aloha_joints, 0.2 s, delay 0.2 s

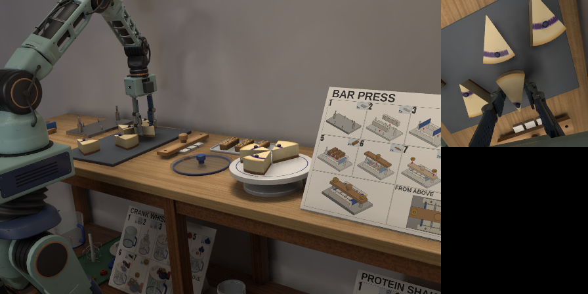R joints 1 49 23 83 -22 53 -57, 591 137 56, 0 0 -100, 100 -9 0, 42. Torso joints 413. Base. Camera -711 -1234 538, 75 60 -29, 61 -79 -8
[0.013, 0.852, 0.398, 1.440, -0.377, 0.928, -0.987, 0.30, 0.413, 0.000, 0.000, 0.000]

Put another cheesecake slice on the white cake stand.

[0.078, 0.709, 0.440, 1.435, -0.326, 1.071, -0.958, 0.30, 0.413, 0.000, 0.000, 0.000]
